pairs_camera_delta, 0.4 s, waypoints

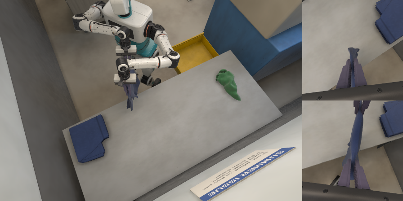R -154 -227 1178, 3 66 75, -100 3 2, 11. L -150 -49 1118, 2 56 83, -100 2 1, 9. Base. Camera 2154, -2 -33 -94

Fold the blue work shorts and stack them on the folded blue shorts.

R: position x=+6 y=+0 z=-1 rotation rx=+0.0 ry=-0.2 rz=-0.9 grip=-5 | L: position x=+9 y=+0 z=-2 rotation rx=+0.0 ry=-0.3 rz=-0.9 grip=-3 | base forward=+0 left=+0 turn_left=-0.2
